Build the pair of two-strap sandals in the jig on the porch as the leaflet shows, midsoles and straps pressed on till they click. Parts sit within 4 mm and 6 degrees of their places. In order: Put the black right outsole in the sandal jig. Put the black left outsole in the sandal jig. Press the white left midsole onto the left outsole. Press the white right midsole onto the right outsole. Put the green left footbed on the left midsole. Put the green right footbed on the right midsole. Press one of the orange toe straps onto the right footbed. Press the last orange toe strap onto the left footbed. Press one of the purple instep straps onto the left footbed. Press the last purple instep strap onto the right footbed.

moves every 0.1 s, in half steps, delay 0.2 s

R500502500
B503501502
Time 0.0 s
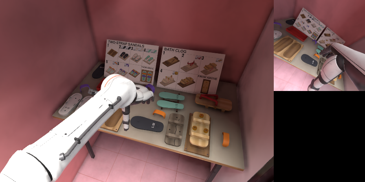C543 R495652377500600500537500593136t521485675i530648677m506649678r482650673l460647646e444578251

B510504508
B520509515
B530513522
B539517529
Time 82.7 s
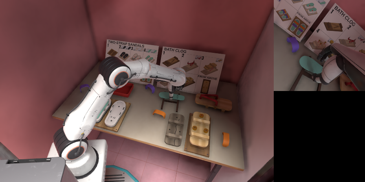C543 R557715472501600502527498596065t522523677i533610678m509609678r486557593l469556585e479603385

R498520498
R500516498
R500512500
hold
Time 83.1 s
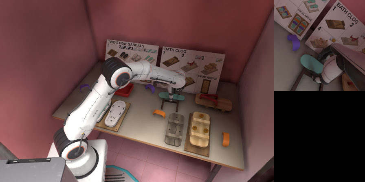C543 R557719471501600502527498596065t522523677i533610678m509609678r486557593l469556585e480604386

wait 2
Rt500507500i500494500m500494500
Rt500512500i500489500m500488500
Rt500513500i500488500m500488500
Rt500506500i500493500m500494500
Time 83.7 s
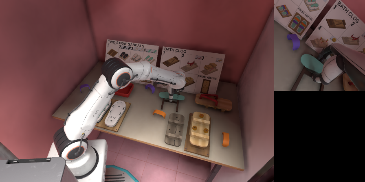C543 R557720472501600502527498596063t522524677i533609678m509608678r486557593l469556585e480604386

Rt500503499i500499499m499500499l501500499
Rt501507498i499498499m499499498r500501497l501500497
Rt501511498i499497499m499498498r500500496l501501496
Ri499496499m500497499r500500496
Rt501511498i500494499m500495499r500500496l501501496
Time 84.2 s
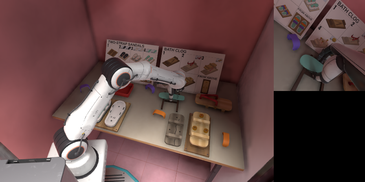C543 R557720472501600502527498596051t521529677i534603678m509601678r486557592l470556583e480604386

Ri500493499r500500496
Rr500501496l501501497
Rr500501496l500501497
hold
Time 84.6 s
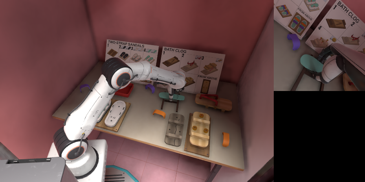C543 R557720472501600502527498596050t522530676i534603678m509601678r486557587l470557579e480604386

R498498498r499501496l500501497
R498488498
R492474497500504500500r499501497l500501497
R481458493500508500500
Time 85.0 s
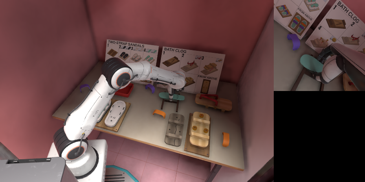C543 R557719471501600502527498596050t522530676i534603678m509601678r486558583l470558575e480604385

R462458484500518500500r500502498l500501498
R441468477498528500500
R427480473498534500500
R429488473498534500500
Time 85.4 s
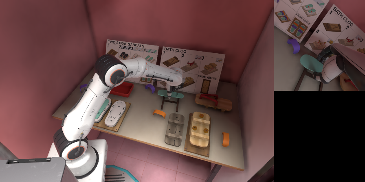C543 R551711469501600502537498593050t522530676i534603678m509601678r486559580l469560572e470594381

R435494474498530500500
R448498480498522500500
R458500484498518502500
R462500484498518502500
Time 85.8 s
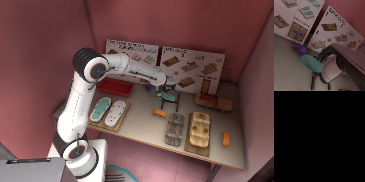C543 R537708464502600502559497581050t522530676i534603678m509601678r486560580l469560572e457586375

R464500487498516500500
R466500487498514500500
R468500487498514502500
R470500487498516502500
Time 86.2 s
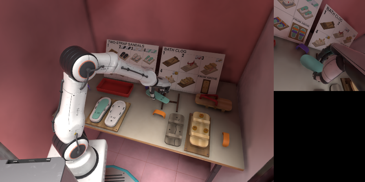C543 R529708461502600502569497572050t522530676i534603678m509601678r486560580l469560572e450583372

R467502489498516502500
R466502487500516500500
R464500487500516500500
R456500483498522500500
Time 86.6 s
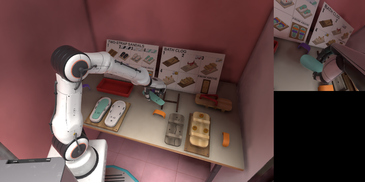C543 R522707458501600501577498564050t522530676i534603678m509601678r486560580l469560572e445581369

R446502480498526502500
R437502477498530502500
R429502473498534500500
R425502471500536500500
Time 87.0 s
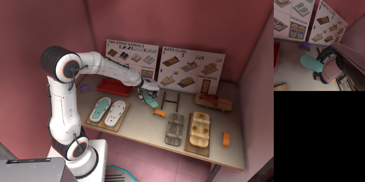C543 R511707454501600501587498549050t522530676i534603678m509601678r486560580l469560572e438579365

R426502469500538502500
R426504469497538504500
R422506470495538503500
R422506468495536503500
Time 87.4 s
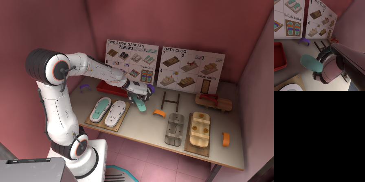C543 R496706448503600503597497523050t522530676i534603678m509601678r486560580l469560572e432577360

R423506471497536504500
R422508468497536504500
R422508468497538504500
R429510471497534506500
